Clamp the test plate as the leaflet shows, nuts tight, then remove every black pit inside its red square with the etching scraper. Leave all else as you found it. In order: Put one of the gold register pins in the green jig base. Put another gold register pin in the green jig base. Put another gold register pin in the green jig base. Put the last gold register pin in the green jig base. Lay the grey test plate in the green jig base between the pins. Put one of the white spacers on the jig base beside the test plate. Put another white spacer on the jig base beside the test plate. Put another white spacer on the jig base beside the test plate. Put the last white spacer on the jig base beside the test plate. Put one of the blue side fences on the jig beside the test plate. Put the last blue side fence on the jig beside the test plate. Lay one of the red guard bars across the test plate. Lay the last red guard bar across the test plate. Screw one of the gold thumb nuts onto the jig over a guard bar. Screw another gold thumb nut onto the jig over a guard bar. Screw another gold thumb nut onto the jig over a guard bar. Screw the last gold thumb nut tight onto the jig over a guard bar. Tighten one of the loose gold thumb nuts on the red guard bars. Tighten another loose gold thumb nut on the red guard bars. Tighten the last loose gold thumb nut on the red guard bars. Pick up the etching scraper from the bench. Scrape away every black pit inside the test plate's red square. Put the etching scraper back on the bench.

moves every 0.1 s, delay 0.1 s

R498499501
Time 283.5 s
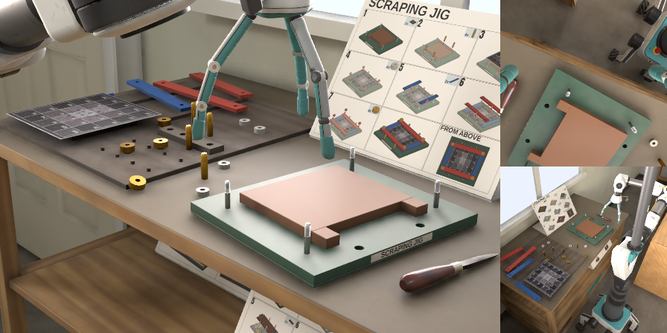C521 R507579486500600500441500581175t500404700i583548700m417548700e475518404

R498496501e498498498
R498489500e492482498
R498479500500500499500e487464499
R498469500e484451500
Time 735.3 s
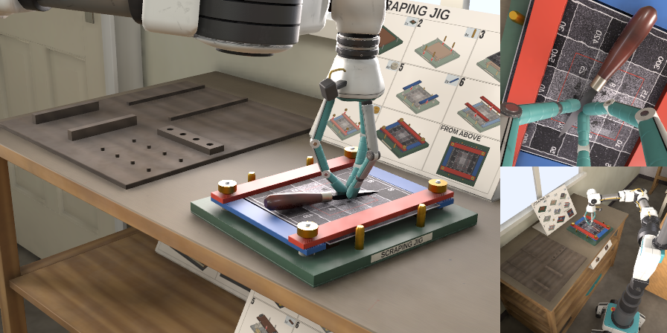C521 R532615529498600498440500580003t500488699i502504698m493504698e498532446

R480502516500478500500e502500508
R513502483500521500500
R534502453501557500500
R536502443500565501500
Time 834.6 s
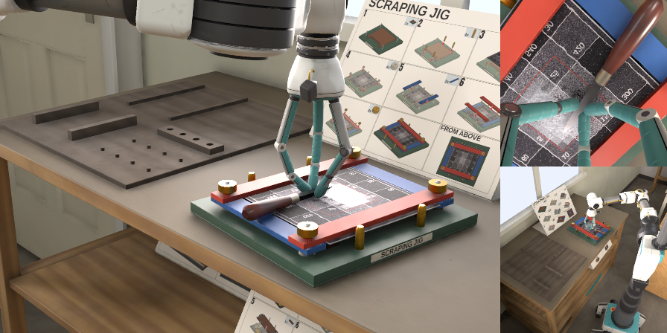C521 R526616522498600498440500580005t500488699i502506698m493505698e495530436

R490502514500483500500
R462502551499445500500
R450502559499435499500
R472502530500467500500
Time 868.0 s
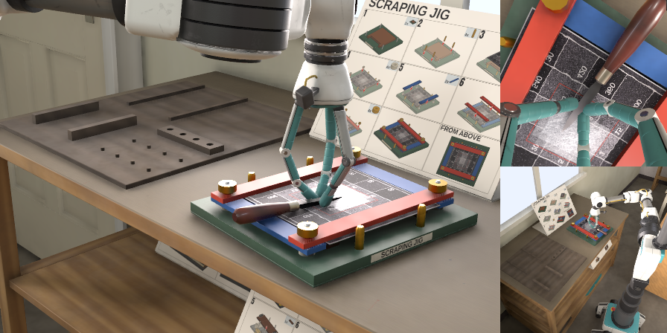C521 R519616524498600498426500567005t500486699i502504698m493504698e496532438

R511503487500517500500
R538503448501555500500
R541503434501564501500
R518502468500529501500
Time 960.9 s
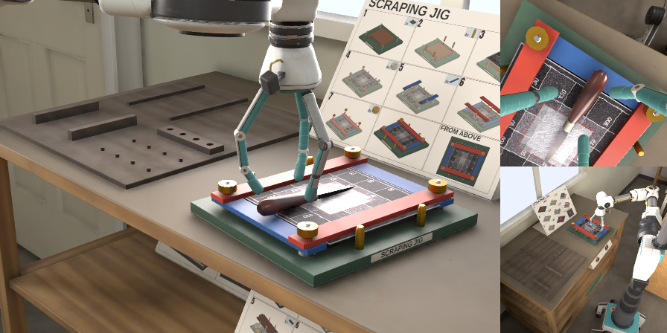C521 R513610513500600500438500578073t500457700i537521700m462522700e490523425

R501515501
R500510500
hold
hold
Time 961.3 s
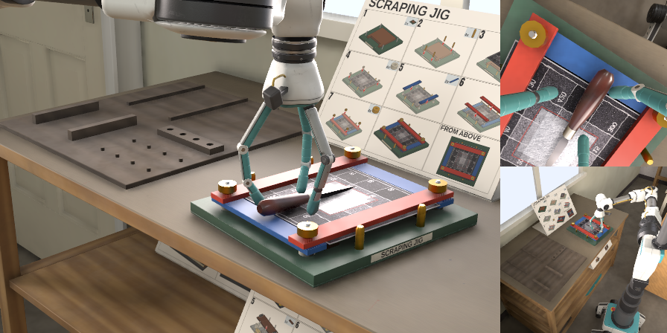C521 R514615514500600500438500579073t500457700i537521700m462522700e490525426

hold
hold
Rt500515501i498499500m505497500
Rt500519499
Rt500519499m504498500
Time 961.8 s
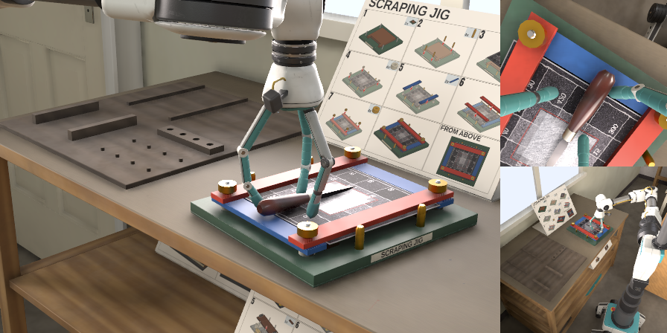C521 R514615514500600500438500579065t500466700i536521700m465520700e490525426

Rt500519498
Rt500517498
Rt500517497
Rt500518496
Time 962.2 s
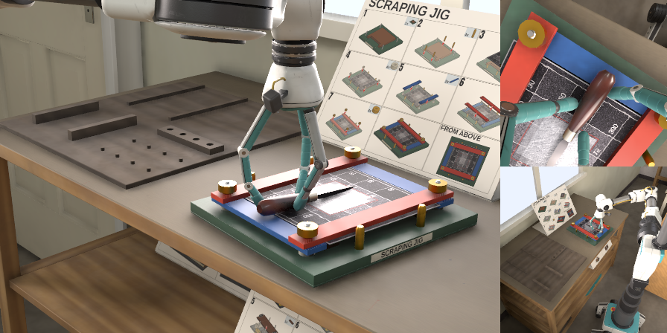C521 R514615514500600500438500579047t500489698i535521700m467520700e490525426

Rt500519494i499497499m500498500
Rt500521492i498492498m500494499
Rt500523489i497486498m500489499
Rt500523488i497480497m501483498
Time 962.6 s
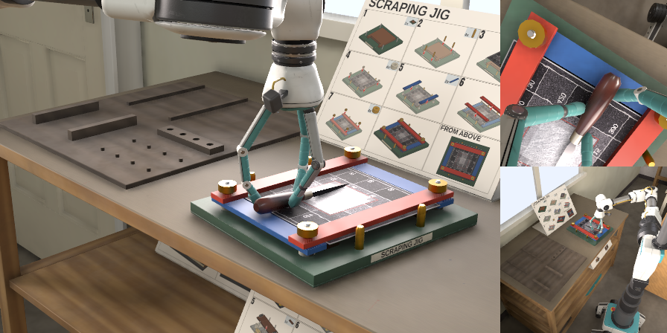C521 R514615514500600500438500579046t500497697i536526699m467525700e490525426

Rt500523488i495477497m501479498
hold
hold
R498485500
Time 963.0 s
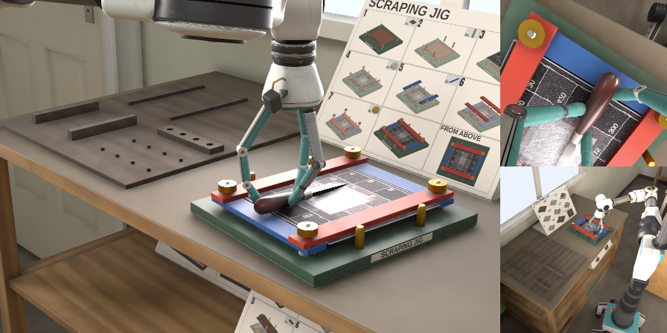C521 R514615514500600500438500579045t500497696i536524699m467523699e490524426

R500472498
R512465489500501500500
R525469476499502500500
R539479464499503500500e489485482
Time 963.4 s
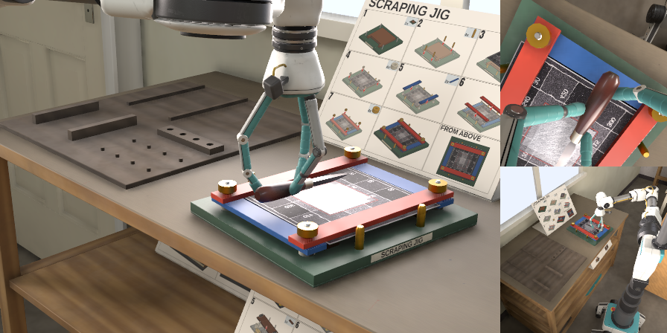C521 R516608512500600500439500579044t500497696i536523699m467523699e489522424

R546488457500504500500e489486484
R550495454500504500500e490491485
R552498452500504500500e492492489
R553500452500503500500
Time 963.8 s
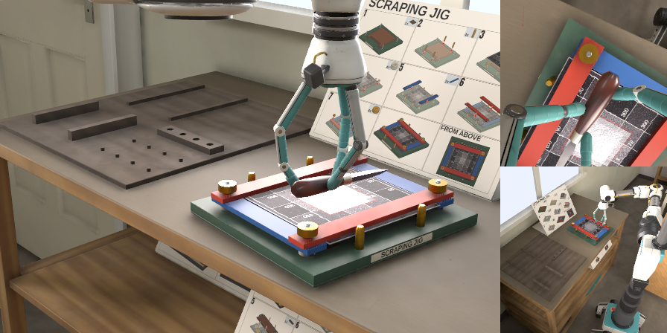C521 R531604499500600500442500581044t500497696i536523699m468523699e485518419

R552502452500503500500
R551508453500503499500
R548516455499504499500
R540526462
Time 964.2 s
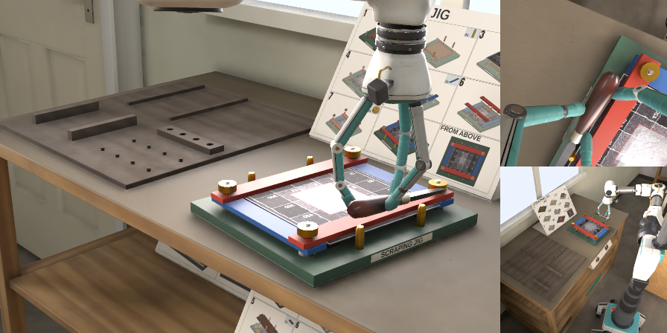C521 R548606484499600500445499583044t500497696i536523699m468523699e485517418

R530534471499503499500
R518535482
R509530491500502499500
R502519496
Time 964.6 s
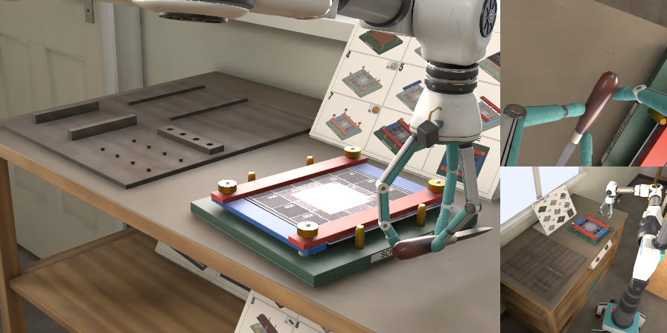C521 R558617474499600500447500585044t500497696i536523699m468523699e487520421

hold
hold
hold
hold
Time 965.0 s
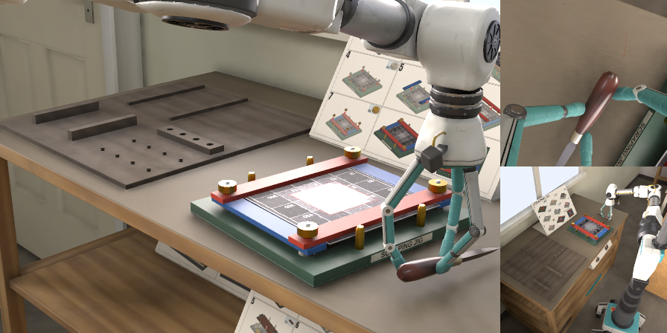C521 R559621474500600500448500586044t500497696i536523699m468523699e487520421

hold
hold
R498498501
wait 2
R499502501
R499506500
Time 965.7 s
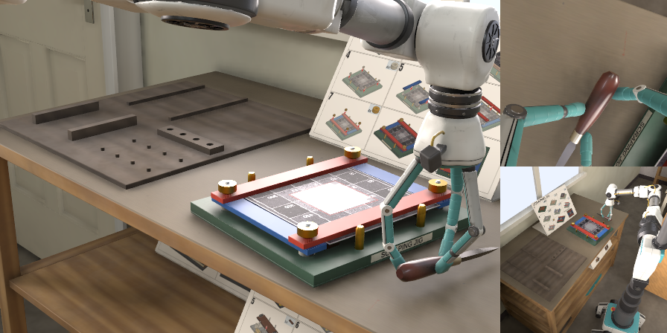C521 R558621474500600500448500586044t500497696i536523699m468523699e487520421

R500509500
R500509500
R499506500
hold
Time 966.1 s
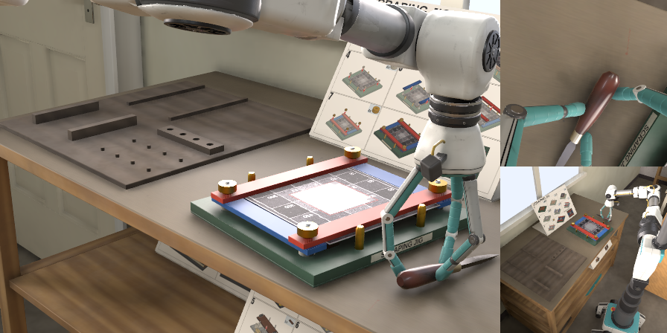C521 R559624474500600500448500586044t500497696i536523699m468523699e488521422

hold
hold
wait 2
Rt500488500i500500501m496502500
Rt500490498i500500501m495503500
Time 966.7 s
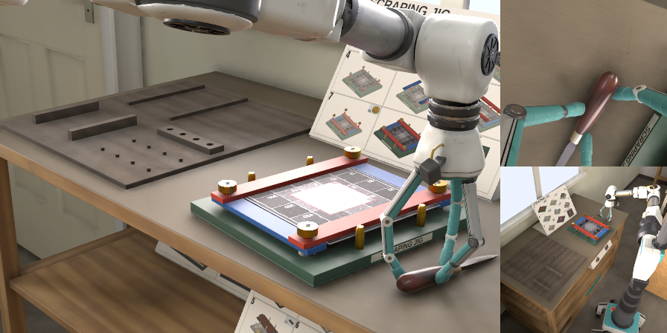C521 R559624474500600500448500586045t500497696i536523699m468523699e488521422

Rt500492497i500501500m493504500
Rt500486500m497502500
Rt500480503i501500499m501499500
Rt500477504i502500500m502497500
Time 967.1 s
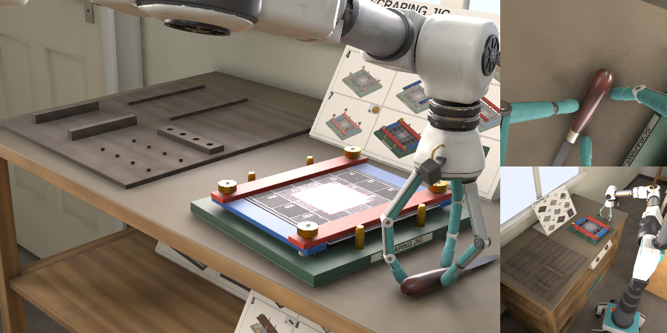C521 R559624474500600500448500586060t500480695i536523699m462526699e488521422

Rt500486503i502499500m502496500
Rt500493502
Rm500498500
hold
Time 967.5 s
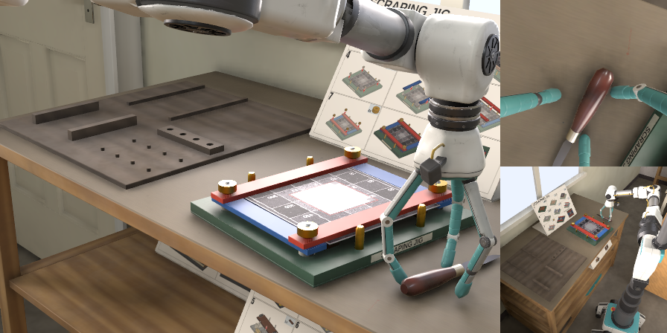C521 R559624474500600500448500586071t500460699i538522699m463521699e488521422

hold
R499486500t500492500i503502500m496502500
R498472500t500487500i508504500m491505500
R495455500t500483500i512507500m487508500
R490445499t500483500i514508500m485509500
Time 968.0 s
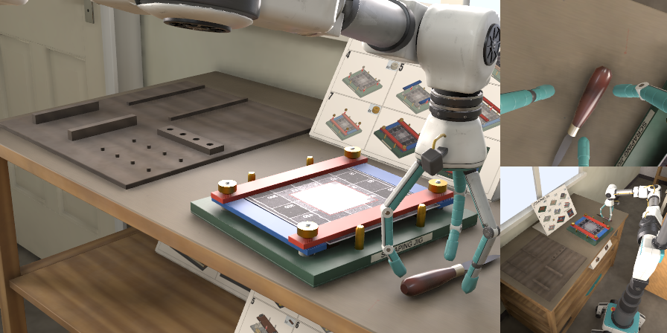C521 R559618474500600500448500586093t500447699i546526699m455526699e487519421

R481441499t500483500i515509500m485509500
R472440499t500484500i515509500m485509500e485484481
R463444499t500484500i515509500m485508500
R458447499t500484500i515508500m485508500
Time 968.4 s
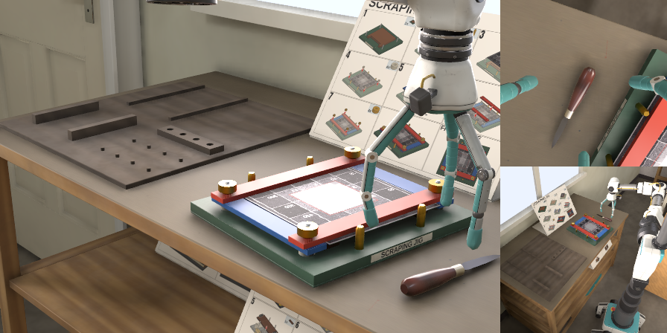C521 R552599474500600500448500586138t500424699i565538700m435538700e482513414

R459453499t500483500i515508500m485508500
R462458499t500485500i513507500m487508500
R469467499
R476474499m497502500
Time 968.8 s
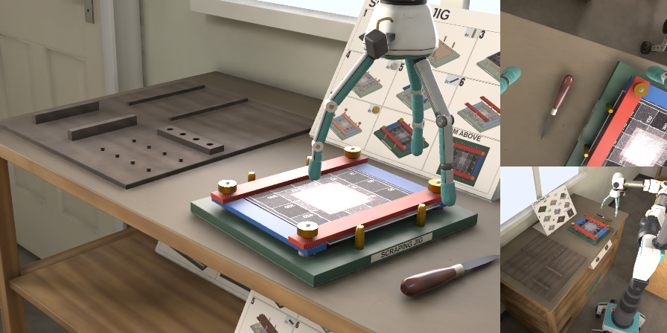C521 R540586474501600500448501586175t500404699i583548700m417548700e475507408

R485484499
hold
hold
hold
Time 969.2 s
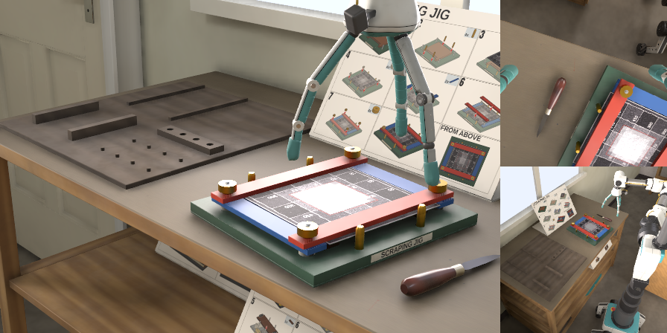C521 R536582474500600500448500586175t500403699i584548700m416548700e473506406

hold
hold
hold
hold
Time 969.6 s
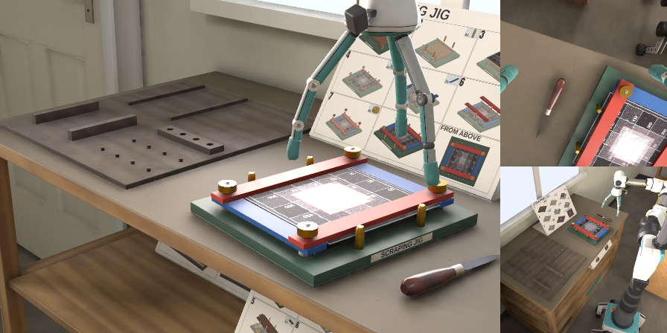C521 R536582474500600500448500586175t500403699i584548700m416548700e473506406

hold
hold
hold
hold
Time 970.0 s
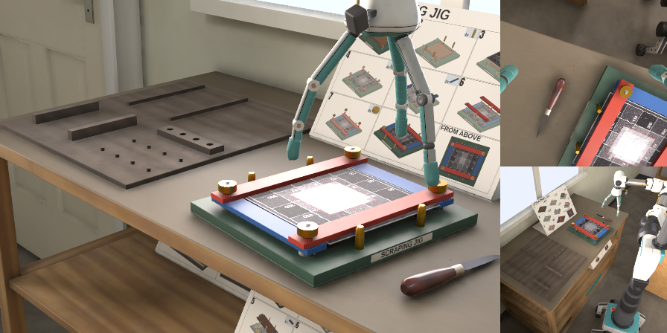C521 R536582474500600500448500586175t500403699i584548700m416548700e473506406

done
